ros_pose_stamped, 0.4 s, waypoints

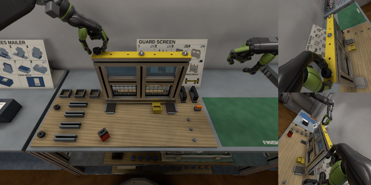R 463 -340 344, 12 32 -94, 32 88 35, 25, tips 16 19 106, 17 75 108, 6 44 74, -10 40 66, -22 39 59. L 570 172 354, -1 1 -100, -43 90 1, 38, tips 15 -20 125, 23 -73 125, 7 -73 126, -10 -41 65, -21 -40 58. Base. Head 0 49. Camera 102 0 626, 66 0 -75, 0 -100 0
right_pose: {position: {x: 0.4629, y: -0.3397, z: 0.3438}, orientation: {x: 0.173, y: 0.969, z: 0.172, w: 0.032}}
right_gripper: {position: 0.0249}
right_thumb: {thumb_x: 0.0163, thumb_y: 0.0192, thumb_z: 0.1065}
right_index: {index_x: 0.0167, index_y: 0.0746, index_z: 0.1080}
right_middle: {middle_x: 0.0062, middle_y: 0.0436, middle_z: 0.0741}
right_ring: {ring_x: -0.0100, ring_y: 0.0402, ring_z: 0.0658}
right_little: {little_x: -0.0216, little_y: 0.0390, little_z: 0.0594}
left_pose: {position: {x: 0.5700, y: 0.1720, z: 0.3539}, orientation: {x: 0.219, y: -0.976, z: -0.006, w: 0.005}}
left_gripper: {position: 0.0376}
left_thumb: {thumb_x: 0.0149, thumb_y: -0.0203, thumb_z: 0.1248}
left_index: {index_x: 0.0234, index_y: -0.0732, index_z: 0.1254}
left_middle: {middle_x: 0.0065, middle_y: -0.0727, middle_z: 0.1256}
left_ring: {ring_x: -0.0098, ring_y: -0.0412, ring_z: 0.0649}
left_little: {little_x: -0.0214, little_y: -0.0396, little_z: 0.0584}
base: {forward: 0.0000, left: 0.0000, turn_left: 0.000}
head: {pan: 0.000, tilt: 0.849}

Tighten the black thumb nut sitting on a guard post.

right_pose: {position: {x: 0.4631, y: -0.3407, z: 0.3435}, orientation: {x: 0.173, y: 0.969, z: 0.173, w: 0.032}}
right_gripper: {position: 0.0250}
right_thumb: {thumb_x: 0.0162, thumb_y: 0.0191, thumb_z: 0.1065}
right_index: {index_x: 0.0167, index_y: 0.0746, index_z: 0.1079}
right_middle: {middle_x: 0.0062, middle_y: 0.0437, middle_z: 0.0734}
right_ring: {ring_x: -0.0100, ring_y: 0.0404, ring_z: 0.0655}
right_little: {little_x: -0.0214, little_y: 0.0391, little_z: 0.0594}
left_pose: {position: {x: 0.5714, y: 0.1705, z: 0.3539}, orientation: {x: 0.561, y: -0.828, z: -0.003, w: 0.003}}
left_gripper: {position: 0.0375}
left_thumb: {thumb_x: 0.0156, thumb_y: -0.0202, thumb_z: 0.1248}
left_middle: {middle_x: 0.0065, middle_y: -0.0734, middle_z: 0.1249}
left_ring: {ring_x: -0.0098, ring_y: -0.0402, ring_z: 0.0659}
left_little: {little_x: -0.0208, little_y: -0.0395, little_z: 0.0591}
base: {forward: 0.0002, left: 0.0001, turn_left: 0.000}
